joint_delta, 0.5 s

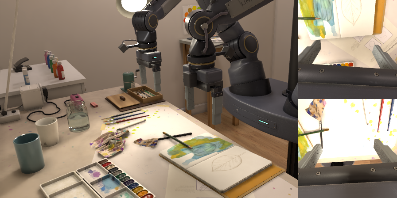R joints -4 27 6 94 -25 64 22, 478 -188 174, 0 0 -100, 0 -100 0, 110. L joints -14 29 -2 92 -21 65 23, 483 155 181, 0 0 -100, 0 100 0, 110. Torso joints 446. Base. Camera 889 777 482, -36 -87 -33, -91 41 -8

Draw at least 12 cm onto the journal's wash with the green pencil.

R531534499477490480436460 L471512480504512487615460 B500500500
